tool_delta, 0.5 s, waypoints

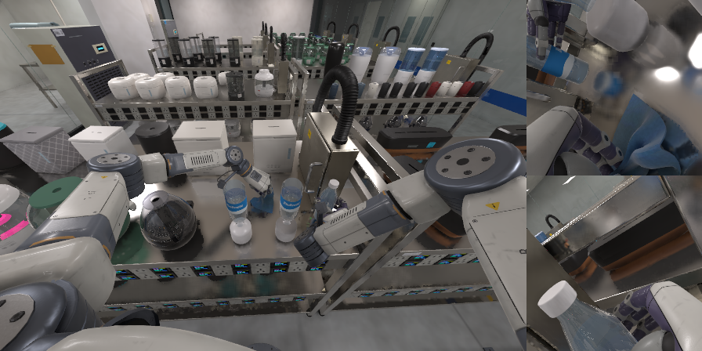R 228 481 397, 0 31 95, 100 0 0, 49, tips 15 14 125, 21 78 125, 4 78 126, -13 75 121, -27 74 109. L -3 566 503, 16 95 27, -87 0 49, 0, tips 13 -38 124, 21 -53 126, 2 -53 126, -13 -49 123, -28 -49 109. Head 17 42. Camera 586, 0 67 74, 100 0 0

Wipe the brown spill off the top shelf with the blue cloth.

R500500500500500500485t501517498i500492499m500494499r500498500l500500500 L542566489500501500500t506466483i498519491m502511494r500501499l500500500
